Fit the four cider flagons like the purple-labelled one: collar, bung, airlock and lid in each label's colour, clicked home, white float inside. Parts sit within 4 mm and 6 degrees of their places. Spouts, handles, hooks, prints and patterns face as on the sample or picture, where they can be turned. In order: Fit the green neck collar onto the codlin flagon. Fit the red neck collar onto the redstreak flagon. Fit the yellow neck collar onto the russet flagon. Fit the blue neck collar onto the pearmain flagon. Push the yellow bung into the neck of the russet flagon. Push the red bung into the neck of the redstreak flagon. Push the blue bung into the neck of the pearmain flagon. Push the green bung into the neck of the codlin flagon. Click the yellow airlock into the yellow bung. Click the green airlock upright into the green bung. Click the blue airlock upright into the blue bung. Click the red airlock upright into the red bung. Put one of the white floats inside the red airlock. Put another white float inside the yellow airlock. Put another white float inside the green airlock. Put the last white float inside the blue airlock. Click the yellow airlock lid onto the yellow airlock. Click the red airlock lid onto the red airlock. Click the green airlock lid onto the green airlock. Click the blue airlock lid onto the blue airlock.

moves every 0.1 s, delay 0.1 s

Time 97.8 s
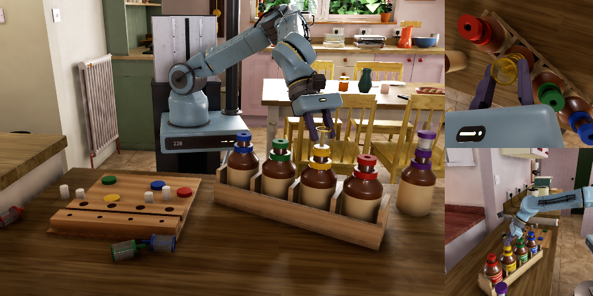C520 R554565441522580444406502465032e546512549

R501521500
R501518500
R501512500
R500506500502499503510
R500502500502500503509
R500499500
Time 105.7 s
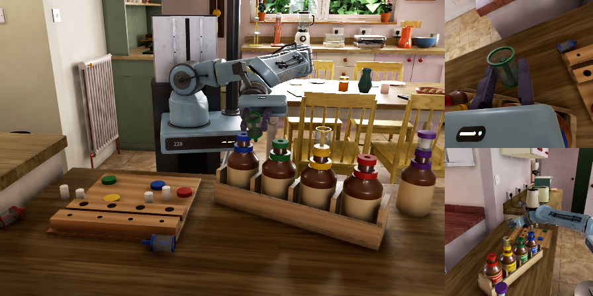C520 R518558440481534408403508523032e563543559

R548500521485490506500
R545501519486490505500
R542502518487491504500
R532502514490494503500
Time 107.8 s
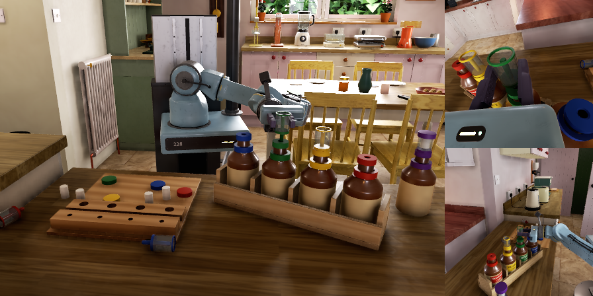C520 R533561454500500400400500500032e567585575

R500512500e499505502
R500511500e500502503
R500509500e500501502
R501507500e501499502
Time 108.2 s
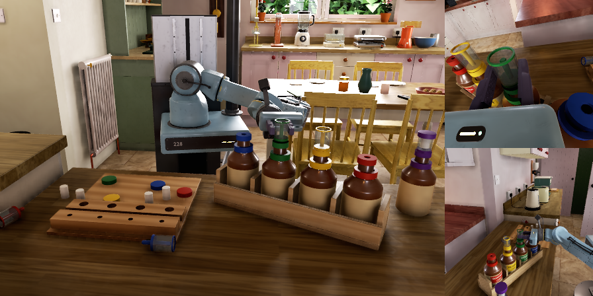C520 R533566454500500400400500500032e566587576

R501507500e501497501
Re501498502
hold
hold
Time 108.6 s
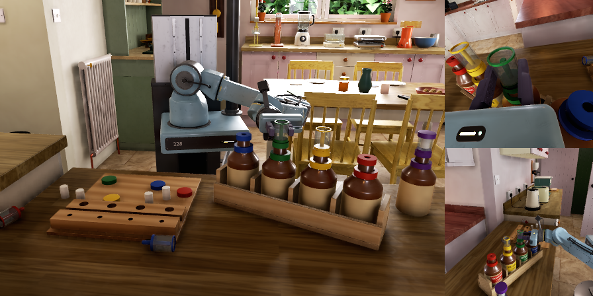C520 R533566454500498400400502500032e567586576

R501509499
R501511499
R501514499e500504503
R501518499e500503503
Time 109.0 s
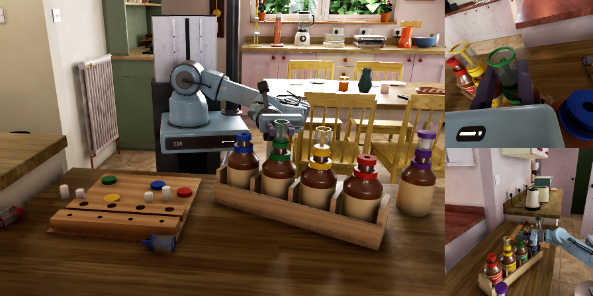C520 R533566454500498400400502500032e566587576

R501520499e500501502
R501519499e501499503
Re501499502
R502515499
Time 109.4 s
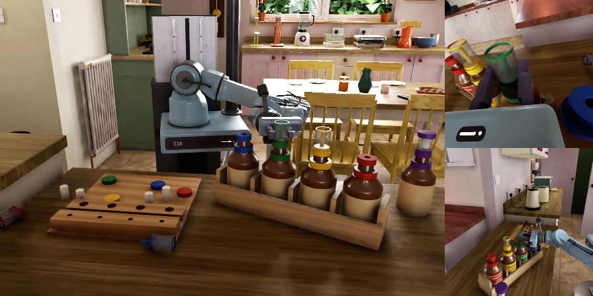C520 R533568454499497400400503500032e567587577

hold
R501514499
hold
R501513499
R501511499
R501507499
R501504499503499502510
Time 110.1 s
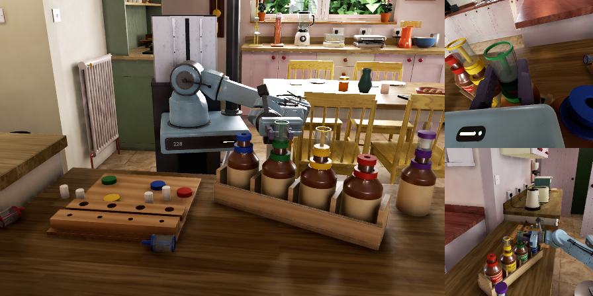C520 R533568454499497400400502500032e567586577

R501502499503499502500
R501500500
R500500501
R498499504
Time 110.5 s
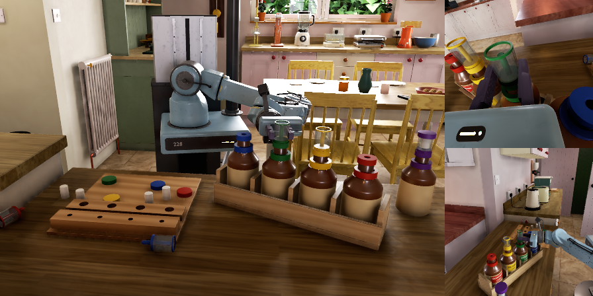C520 R533568454500499400400501500032e567585577

R498497511
R496495518501501500500
R488493520505505500500
R479491519509510499500
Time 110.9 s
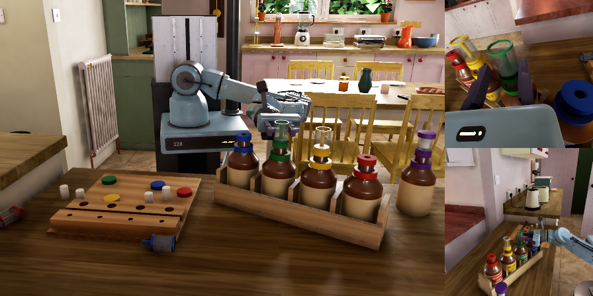C520 R532567457500500400400500500042e568583580

R472490514512513498500e507442506
R467490509513515498500
R466491505514516497500
R469494503513516496500
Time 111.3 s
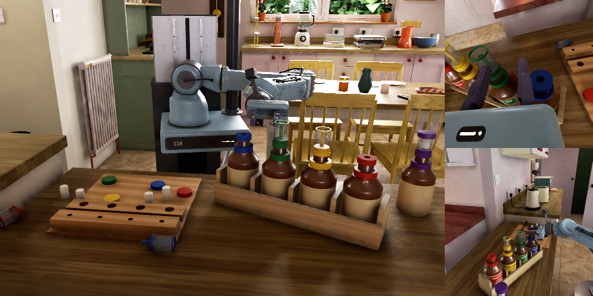C520 R520563465482517403402501518042e571559584

R473497501512514496500
R475498501512513496500e478428488
R477499500511512496497e471430485
R482500498508510497500e467435483
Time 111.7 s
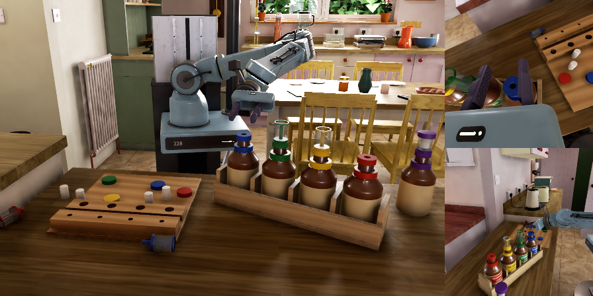C520 R508561466464536414408502539042e565527579

R485501497507509496500e460436480
R486502497507508496500e454441478
R486501497506508496500e451448477
R486500497506509496500e455460478
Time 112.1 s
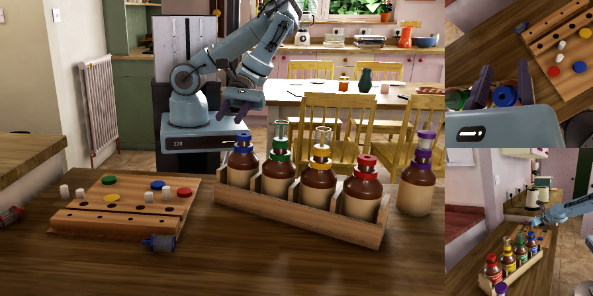C520 R501561465456547423414501551039e548500571

R482503494508512494500e454469471
R477508490511515492500e453477464
R474510487512517490500e458487462
R474514483512519487500e465499458
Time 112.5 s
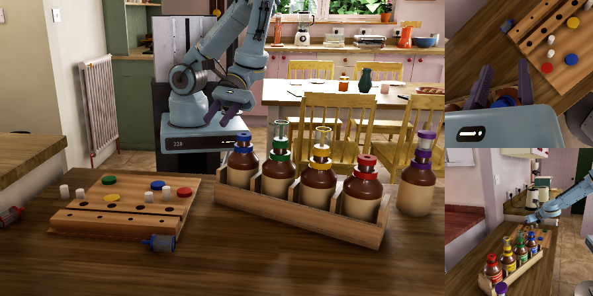C520 R492563462447560440425501567039e528485559

R474519479512521485500e471510454
R475524473512522483500e473520449
R478528469511522482500e469527446
R481530467508521482500
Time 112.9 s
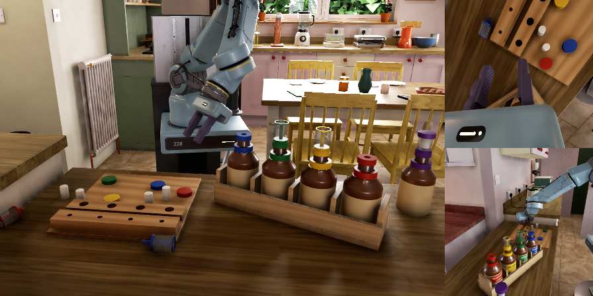C520 R483569455448578466446501584039e514489539

R483531466506520483500
R486532463505519484500
R489533462504517485500
R491531465502515486500
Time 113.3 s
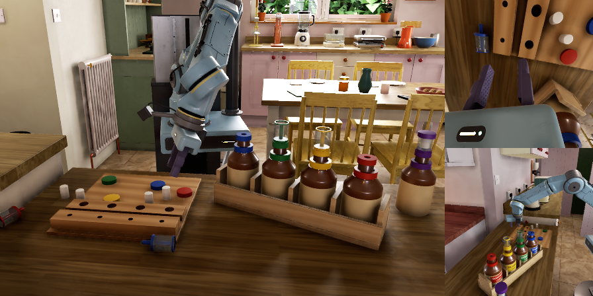C520 R474583438466594492478501598039e499505516

R493529468500513488500
R495527471500512490500
R497526475500510492500
R497525478500509493500
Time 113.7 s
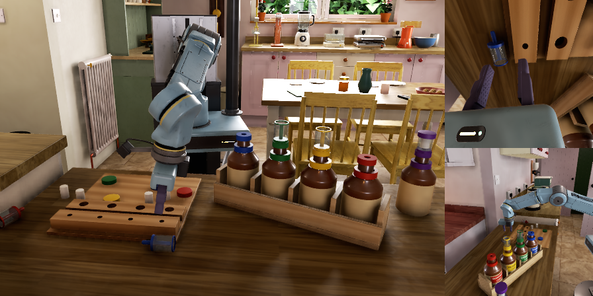C520 R471596423484599500499500600039e485527502

R498519486500506495500
R498513494
R500506498
hold
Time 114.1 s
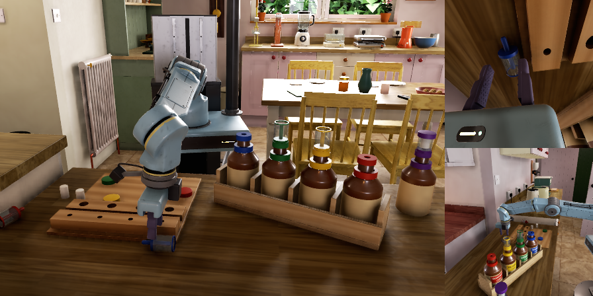C520 R470604417492600501508499600039e477544497

hold
hold
R501502501
R501505501
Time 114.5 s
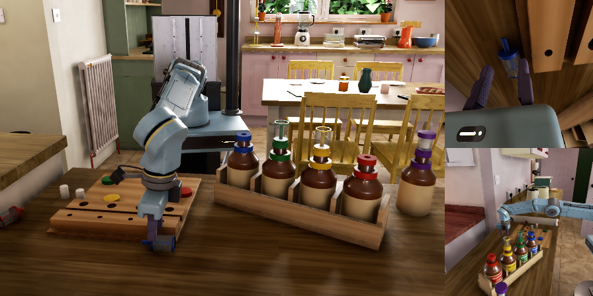C520 R470605417492600501508500600039e477544497

R501509501
R500513501
R500514500
R500513500
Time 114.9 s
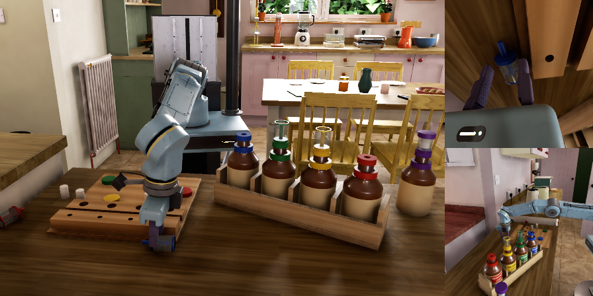C520 R471609417492600501508500600039e478545497

R500509500
R500504500500500500487
R499502499
hold
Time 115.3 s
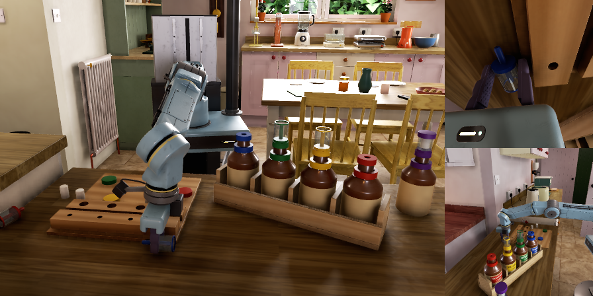C520 R471613417492600501508500600033e478547497

R500500499
R500500499
hold
R500500500500500500490
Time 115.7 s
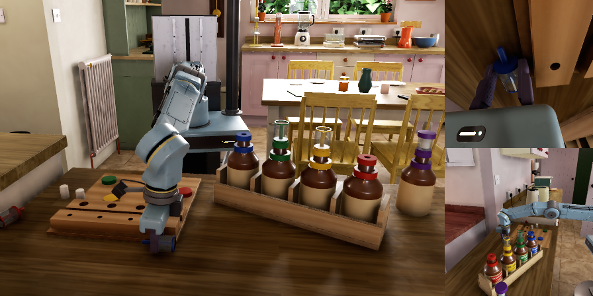C520 R470613417492600501508500600032e477548497

hold
hold
hold
hold
R500496500
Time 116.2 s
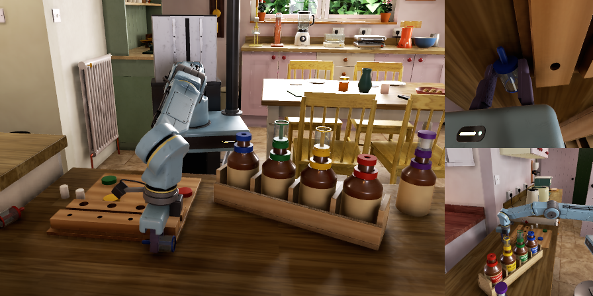C520 R470613417492600501508500600032e477548497

R500490500
R501480501499501499500
R502474503499502498500
R504472510499504496500
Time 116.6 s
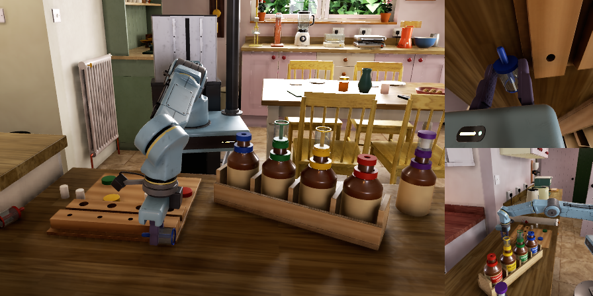C520 R471607417493600500509500600032e478545497

R507476517499506493500
R510476522498507491500
R512476527498510489500
R515475531498512488500
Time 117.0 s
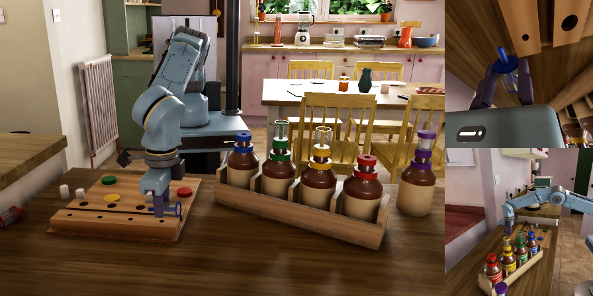C520 R474596425504600498519501598032e480525502

R516473534496513486500
R519472536495514484500
R520471537494516483500e495448538
R523471537492518482500
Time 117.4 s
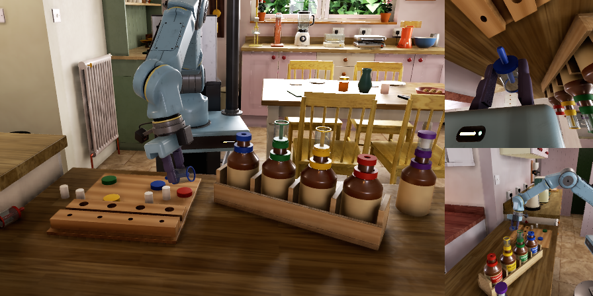C520 R482584440525596488539501592032e478500515

R523472535490518482500
R520477529490516484500
R519481524490515486500
R517484519491513488500
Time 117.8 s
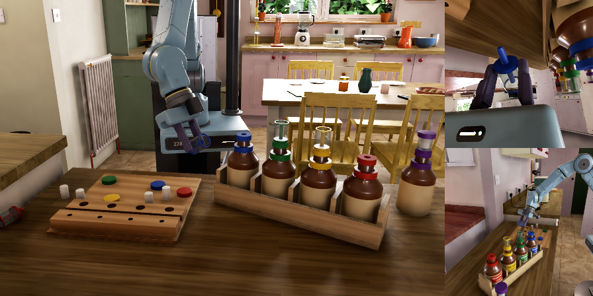C520 R491572454542584465562501579032e474481533

R513488514493510491500
R511492510494509493500
R511493508494508494500
R510493509493508494500
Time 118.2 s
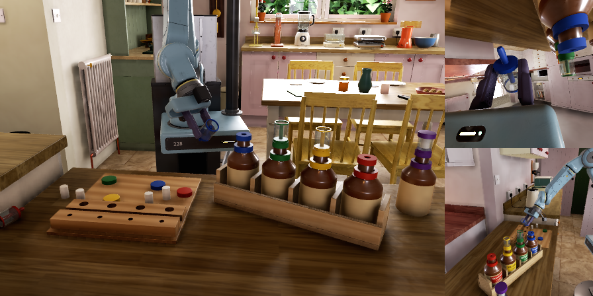C520 R497568460545574450574501568032e470474543

R510493509494508494500
R510494508494508494500
R511494507492508494500
R511495506492508495500e524497509
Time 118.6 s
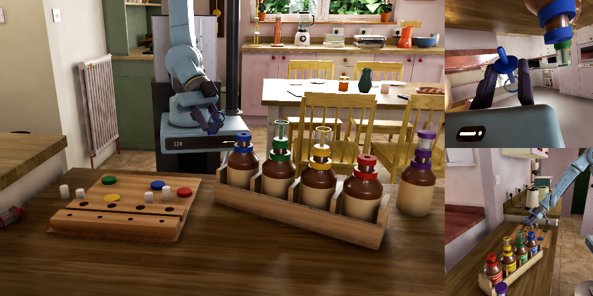C520 R501565463545565439580501560032e470471548

R511495506492509495500e528498509
R511494506491509495500e526498508
R509496505492508495500e526500506
R508498503493507496500e532503505
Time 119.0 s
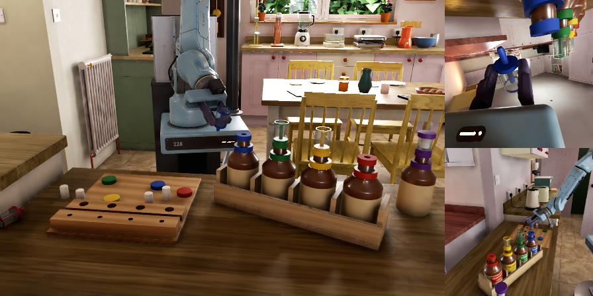C520 R506562466540552424588501547032e481470551

R508499502494506497500e536505505
R507499502494506498500e537506506
R507499502494506498500e536507506
R508498502494506498500e535509506
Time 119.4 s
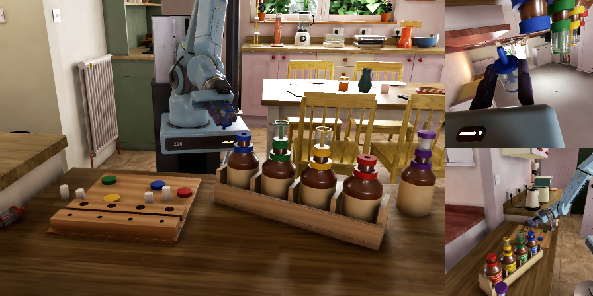C520 R509562467535543416592501539032e496472554

R508498502494506497500e533510507
R507498502494506497500e531511507
R506499501494506498500e528511506
R506500501494505499500e526511504
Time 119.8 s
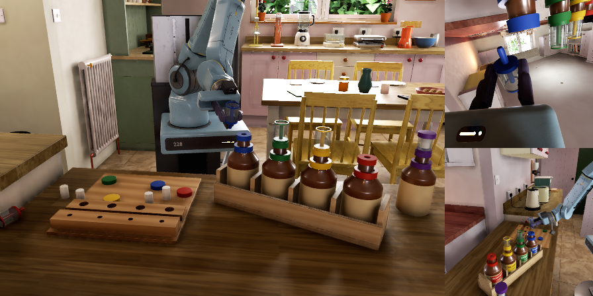C520 R512561468528534410595500530032e510476557

R506501500495505499500e524511504
R506501500495505499500e522511504
R506501501495504499500e523512505
R504503500496505499500e536522509
